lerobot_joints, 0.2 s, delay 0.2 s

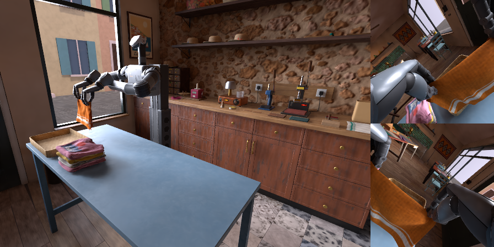R joints 36 73 -46 141 27 -74 74, 527 -151 302, 24 1 -97, 97 7 24, 0, tips 16 41 123, 24 48 124, 6 51 125, -13 48 121. L joints 57 56 -66 134 24 -86 84, 527 51 287, 21 1 -98, -98 7 -21, 0, tips 15 -39 123, 24 -53 124, 6 -54 125, -13 -47 121. Torso joints 728. Base. Camera 900 1472 562, -64 -70 -30, -74 67 2
{"right_j1.pos": 36.4, "right_j2.pos": 72.9, "right_j3.pos": -45.7, "right_j4.pos": 140.9, "right_j5.pos": 26.7, "right_j6.pos": -73.9, "right_j7.pos": 73.5, "right_grip.pos": 0, "right_thumb_x.pos": 16.0, "right_thumb_y.pos": 41.4, "right_thumb_z.pos": 122.6, "right_index_x.pos": 23.5, "right_index_y.pos": 47.9, "right_index_z.pos": 124.1, "right_middle_x.pos": 5.6, "right_middle_y.pos": 50.6, "right_middle_z.pos": 125.0, "right_ring_x.pos": -12.6, "right_ring_y.pos": 47.9, "right_ring_z.pos": 121.0, "left_j1.pos": 57.0, "left_j2.pos": 55.9, "left_j3.pos": -66.0, "left_j4.pos": 133.6, "left_j5.pos": 24.3, "left_j6.pos": -86.4, "left_j7.pos": 83.8, "left_grip.pos": 0, "left_thumb_x.pos": 15.3, "left_thumb_y.pos": -38.7, "left_thumb_z.pos": 123.5, "left_index_x.pos": 24.0, "left_index_y.pos": -52.8, "left_index_z.pos": 124.5, "left_middle_x.pos": 5.6, "left_middle_y.pos": -53.8, "left_middle_z.pos": 125.4, "left_ring_x.pos": -12.6, "left_ring_y.pos": -47.4, "left_ring_z.pos": 121.4, "t1.pos": 727.5, "forward.pos": 0.0, "left.pos": 0.0, "turn_left.pos": 0.0}

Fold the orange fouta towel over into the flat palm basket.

{"right_j1.pos": 35.0, "right_j2.pos": 73.1, "right_j3.pos": -46.2, "right_j4.pos": 140.2, "right_j5.pos": 26.0, "right_j6.pos": -71.4, "right_j7.pos": 72.4, "right_grip.pos": 0, "right_thumb_x.pos": 21.1, "right_thumb_y.pos": 73.0, "right_thumb_z.pos": 105.7, "right_index_x.pos": 21.5, "right_index_y.pos": 28.7, "right_index_z.pos": 114.8, "right_middle_x.pos": 5.6, "right_middle_y.pos": 38.9, "right_middle_z.pos": 118.8, "right_ring_x.pos": -12.2, "right_ring_y.pos": 48.1, "right_ring_z.pos": 120.9, "left_j1.pos": 56.2, "left_j2.pos": 54.8, "left_j3.pos": -67.1, "left_j4.pos": 133.6, "left_j5.pos": 22.8, "left_j6.pos": -87.9, "left_j7.pos": 85.4, "left_grip.pos": 0, "left_thumb_x.pos": 21.6, "left_thumb_y.pos": -73.6, "left_thumb_z.pos": 105.4, "left_index_x.pos": 22.2, "left_index_y.pos": -33.7, "left_index_z.pos": 114.8, "left_middle_x.pos": 5.6, "left_middle_y.pos": -41.5, "left_middle_z.pos": 119.0, "left_ring_x.pos": -12.1, "left_ring_y.pos": -47.2, "left_ring_z.pos": 121.3, "t1.pos": 727.5, "forward.pos": 0.0, "left.pos": 0.0, "turn_left.pos": 0.0}
